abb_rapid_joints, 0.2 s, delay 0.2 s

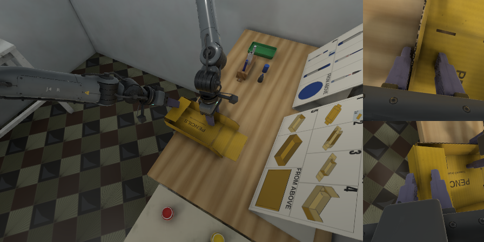R joints -6 42 -64 98 4 -15 -25, 254 -82 867, 42 56 -71, 87 -3 49, 24. L joints 28 -1 -71 51 -24 -56 -91, 422 -37 817, 23 2 -97, -1 -100 -3, 38. Torso joints 659. Base. Camera 530 -448 1445, -30 45 -84, 86 50 -4
T_ROB_R: MoveAbsJ [-6.2,42.2,-63.9,98.4,4.1,-14.8,-25.2], vmax, fine, tool0;
T_ROB_R: g_MoveTo 24.1;
T_ROB_L: MoveAbsJ [28.4,-0.6,-70.9,51.2,-24.2,-55.7,-90.5], vmax, fine, tool0;
T_ROB_L: g_MoveTo 37.5;
Set_torso [659.3];
Set_base [0.0,0.0,0.0];

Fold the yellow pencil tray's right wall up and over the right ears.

T_ROB_R: MoveAbsJ [-4.9,41.4,-64.1,93.9,1.1,-7.4,-23.5], vmax, fine, tool0;
T_ROB_R: g_MoveTo 19.1;
T_ROB_L: MoveAbsJ [28.4,-0.8,-71.1,51.0,-24.1,-55.7,-90.6], vmax, fine, tool0;
T_ROB_L: g_MoveTo 37.6;
Set_base [0.2,0.1,0.0];
